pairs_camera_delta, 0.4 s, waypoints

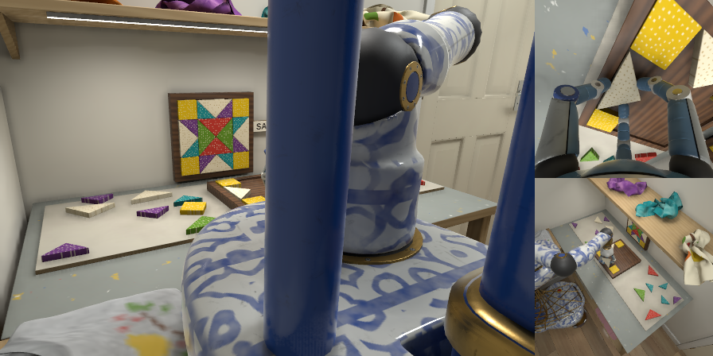R 49 35 882, -1 96 29, -50 -26 83, 43, tips 0 -30 146, 26 15 146, -25 14 146. Base. Camera 339, 2 -96 -29

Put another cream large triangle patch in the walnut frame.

position x=+2 y=+1 z=-2 grip=+2 thumb thumb_x=+0 thumb_y=-1 thumb_z=+0 index index_x=+1 index_y=+1 index_z=+0 middle middle_x=-1 middle_y=+1 middle_z=+0 | base forward=+0 left=+0 turn_left=+0.0
